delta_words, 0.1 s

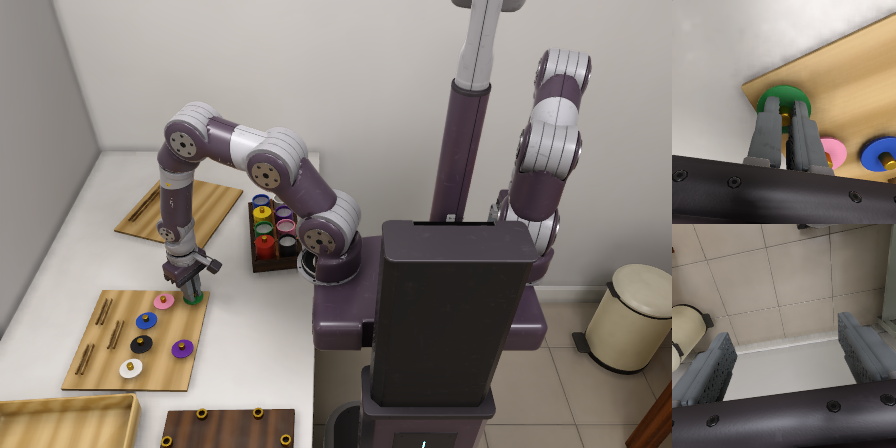R 456 959 1044, 0 100 0, -100 0 -1, 94. L -340 1039 902, 0 100 -1, -59 0 -81, 12. Base. Camera 1072, 1 67 74, 100 -1 0

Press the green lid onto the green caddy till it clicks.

R right 0 L right 5 up 21 away 7 tipaway 0 close 12 B500500500
